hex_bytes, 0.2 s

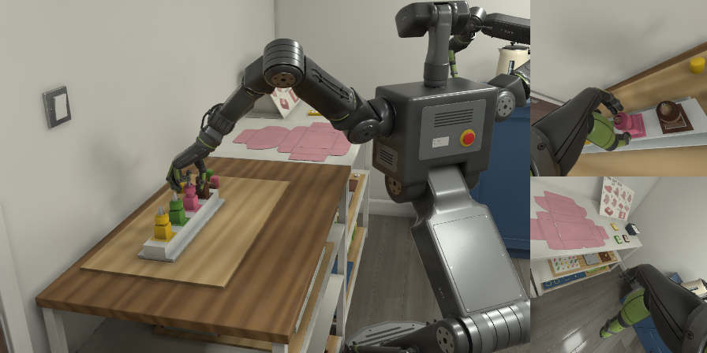R 613 393 1925, 0 100 0, -34 0 94, 96, tips 15 -12 123, 21 106 124, 4 106 125, -13 107 122, -28 104 102. L -232 591 1446, 0 100 1, 100 0 2, 44, tips 15 -17 125, 23 -76 126, 6 -77 125, -10 -40 66, -22 -39 60. Base. Camera 707, -1 36 93, 100 3 0

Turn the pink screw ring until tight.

8008008008008008000008008008008008008008008008008008008008008008007FE8017F57F17EE309898800800800800800800800800800800800800800800800800800800
